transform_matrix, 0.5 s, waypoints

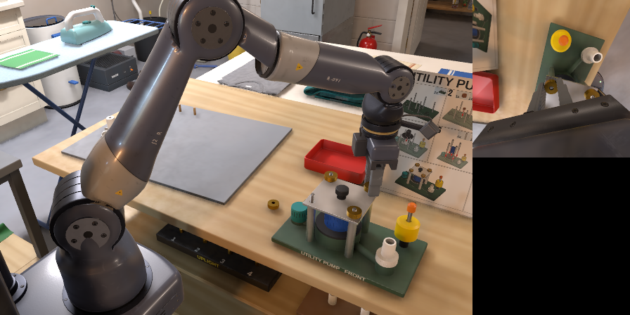R 456 -358 136, 1 -1 -100, -86 -50 0, 24. Base. Camera -275 -528 651, 70 47 -53, 54 -84 -4
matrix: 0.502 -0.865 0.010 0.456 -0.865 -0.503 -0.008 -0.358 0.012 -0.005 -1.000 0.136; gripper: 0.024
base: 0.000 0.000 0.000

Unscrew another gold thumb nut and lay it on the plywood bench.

matrix: 0.996 0.095 0.002 0.454 0.095 -0.995 -0.005 -0.356 0.002 0.006 -1.000 0.136; gripper: 0.000
